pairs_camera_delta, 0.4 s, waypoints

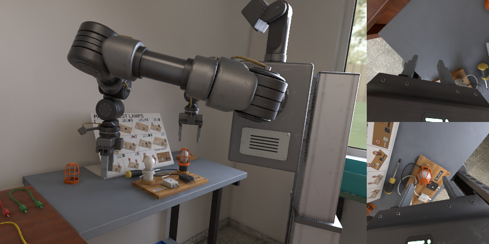R 26 82 1164, -9 99 13, 100 9 1, 72. L -257 163 836, -9 99 13, 1 -13 99, 50. Base. Camera 403, 9 -99 -12

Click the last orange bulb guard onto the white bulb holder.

R: position x=+2 y=+1 z=+3 rotation rx=-0.1 ry=+0.0 rz=+0.1 | L: position x=+1 y=-1 z=+4 rotation rx=-0.1 ry=+0.0 rz=+0.1 | base forward=+0 left=+0 turn_left=-10.5
